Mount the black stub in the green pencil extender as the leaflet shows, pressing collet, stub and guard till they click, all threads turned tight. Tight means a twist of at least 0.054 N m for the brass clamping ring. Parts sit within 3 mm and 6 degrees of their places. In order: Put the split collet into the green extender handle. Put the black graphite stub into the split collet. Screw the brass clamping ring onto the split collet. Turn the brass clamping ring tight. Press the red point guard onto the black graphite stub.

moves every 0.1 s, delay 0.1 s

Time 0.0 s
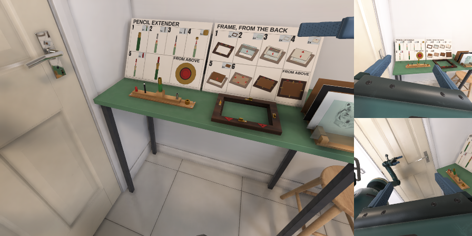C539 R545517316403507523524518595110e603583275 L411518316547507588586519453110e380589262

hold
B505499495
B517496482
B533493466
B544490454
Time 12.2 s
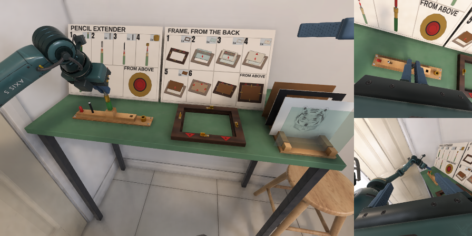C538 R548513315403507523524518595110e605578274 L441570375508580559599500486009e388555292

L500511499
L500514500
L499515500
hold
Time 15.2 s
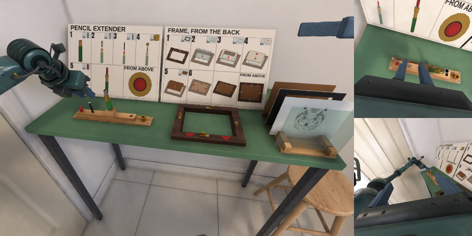C538 R548512315403507523524518595110e605578274 L423576377509580560599500486029e380554283

L499502500
hold
hold
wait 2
L500500500501500500500
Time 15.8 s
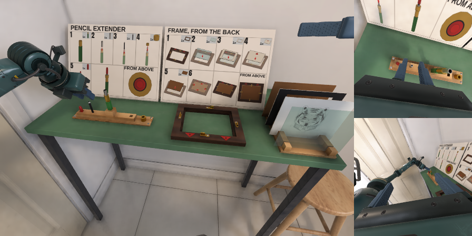C538 R548512315403507523524518595110e605578274 L422577377508580560599500486029e380555283

L501500500
hold
hold
hold
L500509500500500500495
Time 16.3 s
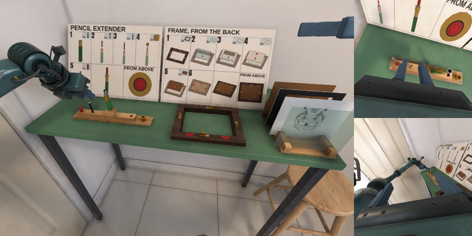C538 R548512315403507523524518595110e605578274 L423577377508579561599500486029e380555282

L500517500
L500519500
L500515500
L500509500
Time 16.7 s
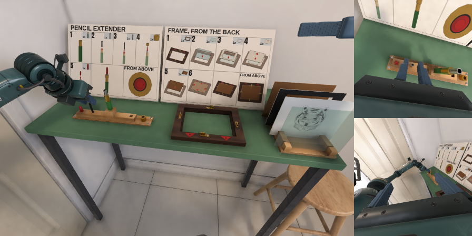C538 R548512315403507523524518595110e605578274 L423583378509579561599500486024e380556281

hold
hold
L500500500500500500476
hold
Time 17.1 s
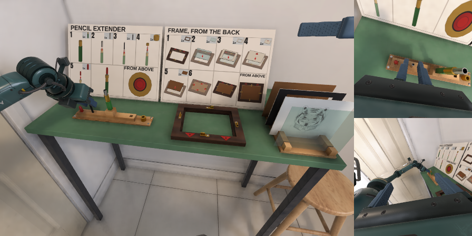C538 R548512315403507523524518595110e605578274 L423585377508579560599500486024e379557281

hold
hold
hold
hold
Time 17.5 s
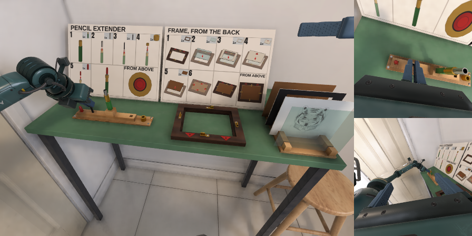C538 R548512315403507523524518595110e605578274 L423585377508579560599500486006e379557281

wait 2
L500496500
L500491500
L501487500
L501484500
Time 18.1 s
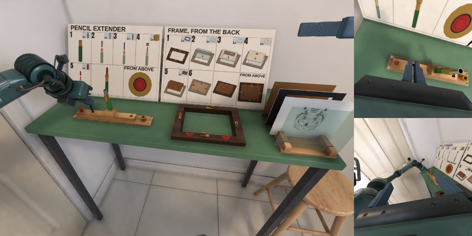C538 R548512315403507523524518595110e605578274 L423582377508579561599500486006e379556281

L504476498
L508468495
L513463491
L518461489
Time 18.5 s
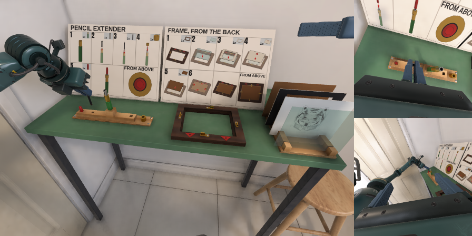C538 R548512315403507523524518595110e605578274 L425570376508579561599500486006e381554284

L523464487
L525469486
L523479487
L518489489
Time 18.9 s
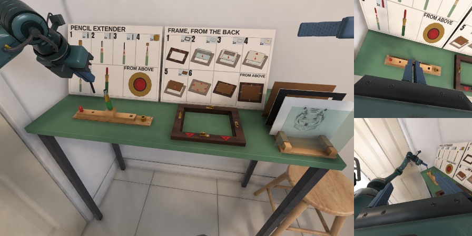C538 R548512315403507523524518595110e605578274 L435555370508579561599500486006e384550289

L511496494
L505499498
hold
hold
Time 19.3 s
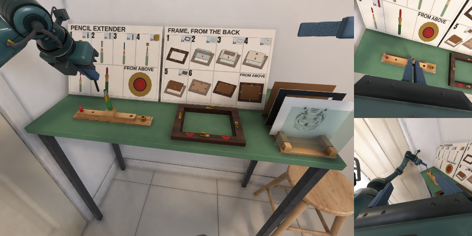C538 R548512315403507523524518595110e605578274 L439554368508579561599500486006e386549291

L500500500
hold
hold
L500501500
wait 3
L502500506500499500500
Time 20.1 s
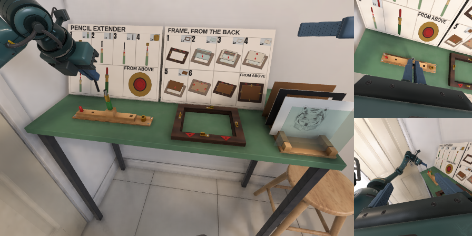C538 R548512315403507523524518595110e605578274 L439554368508579561599500486006e386549291

L503500513
L504501515
L504502513
L503503509
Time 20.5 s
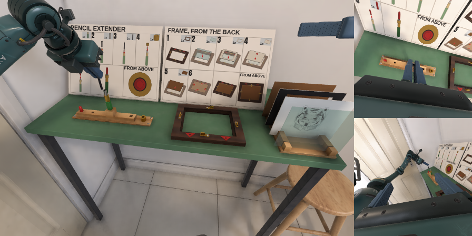C538 R548512315403507523524518595110e605578274 L440554373508579561599500487006e389550294

L501504504
L500505501
L500505500
L500505500
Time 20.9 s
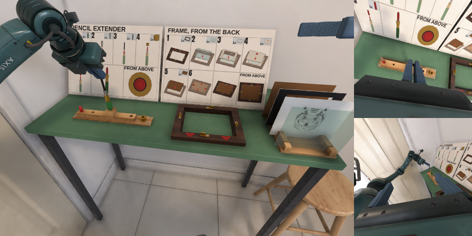C538 R548512315403507523524518595110e605578274 L441556375507579561599500487006e390550295

L500505500
hold
hold
hold
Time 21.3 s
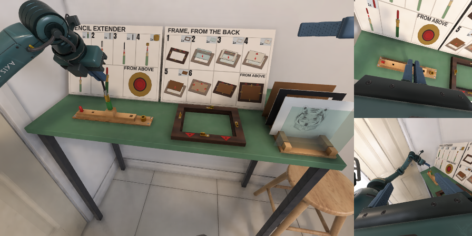C538 R548512315403507523524518595110e605578274 L441558375508579561599500487006e389551295

L500508500
L500515500
L500517500
L500515499
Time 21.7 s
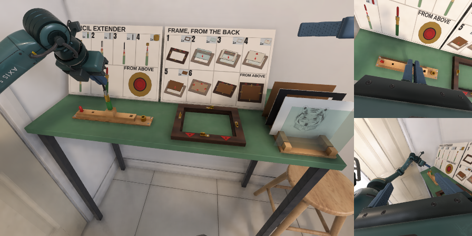C538 R548512315403507523524518595110e605578274 L441562375507579561599500487006e389552294

L500512500
L500510500
L500512500
L499515500
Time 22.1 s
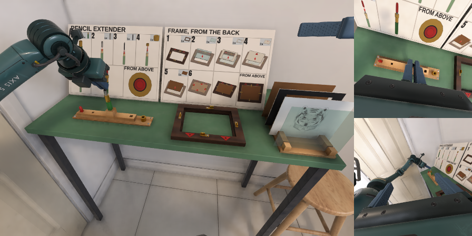C538 R548512315403507523524518595110e605578274 L441565375508578562599500487006e388554293

L499516501
L500515501
hold
hold
L500508501
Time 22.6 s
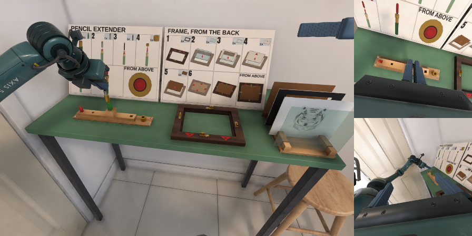C538 R548512315403507523524518595110e605578274 L441565375508577563599500487006e387554292

L500502501
L500497501
L500493500
hold
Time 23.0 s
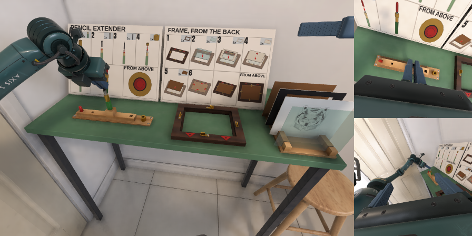C538 R547515313403507524525519595110e604581272 L440567373508579561599500486006e387556292

L500497500
hold
hold
L500504499
